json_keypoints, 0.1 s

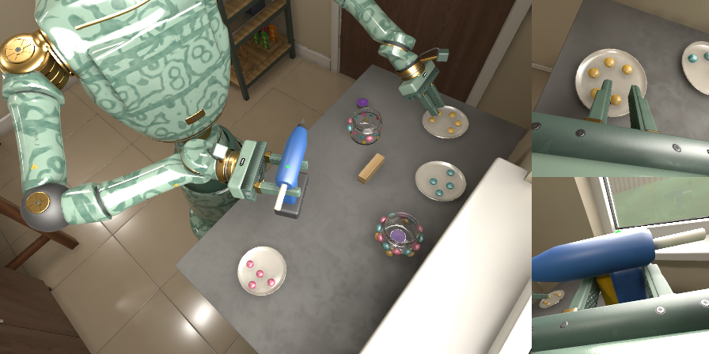R 568 54 1079, 78 63 0, 63 -78 0, 50. L 524 554 860, 67 20 -71, 28 -96 0, 24. Base. Camera 852 -113 1625, -50 19 -84, 57 81 -16
{"right": {"points": [474.0, -20.7, 1079.2, 545.5, 81.8, 1079.0, 589.6, 27.0, 1079.3]}, "left": {"points": [443.7, 530.3, 945.2, 530.5, 533.1, 859.5, 518.1, 575.1, 859.5]}, "base": [0.0, 0.0, 0.000]}

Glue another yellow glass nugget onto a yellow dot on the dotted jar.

{"right": {"points": [473.8, -20.6, 1079.8, 545.9, 81.2, 1079.7, 588.8, 27.8, 1080.0]}, "left": {"points": [442.6, 529.6, 923.8, 530.0, 533.2, 838.8, 517.3, 575.1, 838.7]}, "base": [0.0, 0.1, 0.000]}
